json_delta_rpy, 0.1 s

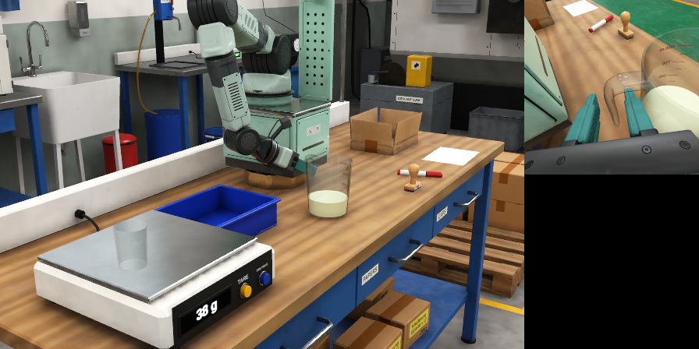R 118 182 96, -79 38 -48, 41 91 5, 35. Camera 1499 1015 574, -78 -55 -29, -58 82 -1

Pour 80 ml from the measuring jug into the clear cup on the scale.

{"arm": {"position": {"x": -1.0, "y": 0.6, "z": 0.0}}}
